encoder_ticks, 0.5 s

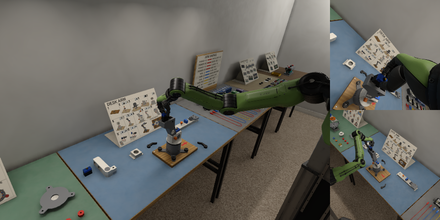R joints 36 51 73 -106 46, 450 -633 324, -28 -7 -96, 16 -99 3, 15, tips 15 31 125, 23 60 126, 6 61 125, -10 43 55. Torso joints 831. Base. Camera 964 142 826, -49 -74 -46, -85 52 6
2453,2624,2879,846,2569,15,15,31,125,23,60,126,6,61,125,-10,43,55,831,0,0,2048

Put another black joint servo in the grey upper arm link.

2446,2621,2874,857,2571,0,17,52,118,21,46,121,6,53,121,-10,42,56,832,0,0,2048
